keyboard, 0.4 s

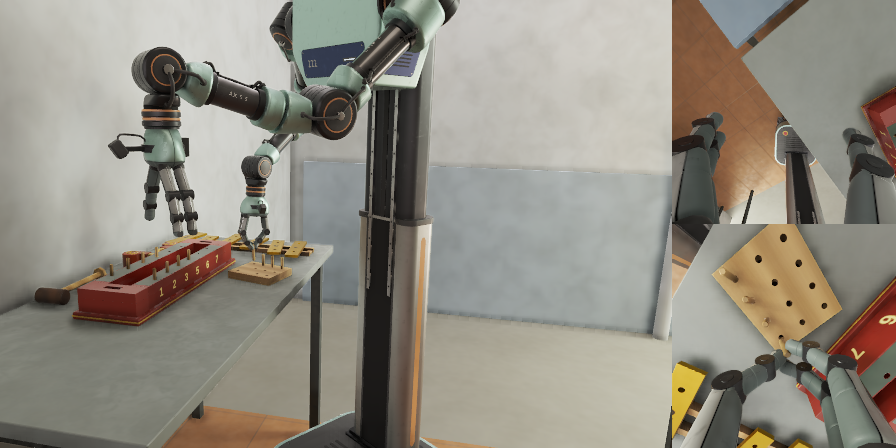R -244 380 1526, -4 100 -9, -87 -8 -49, 0, tips 0 -6 145, 12 10 147, -12 1 144. L -276 167 831, 0 100 0, -64 0 77, 126, tips 0 75 145, 12 -74 147, -12 -74 147. Base. Camera 1222, 0 20 98, 100 -2 0

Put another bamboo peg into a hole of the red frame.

R> a27 r63 s7 e2
